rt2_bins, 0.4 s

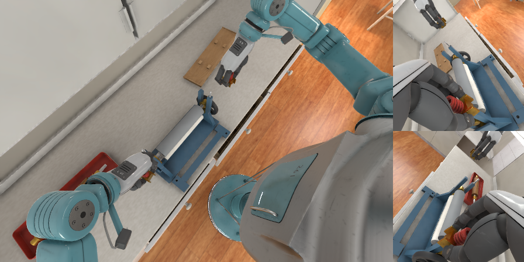R 426 -182 306, -1 0 -100, 18 98 0, 20, tips 15 28 124, 21 63 125, 4 63 125. L 429 204 306, -1 0 -100, -16 99 1, 20, tips 15 -29 124, 22 -64 126, 5 -65 125. Base. Camera 289 176 801, 21 -29 -93, -79 -61 1

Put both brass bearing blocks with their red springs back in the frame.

0 168 156 115 128 128 155 242 128 128 128 128 128 128 128 128 128 166 98 115 129 129 100 241 128 128 128 128 128 128 128 128 128 128 128 128
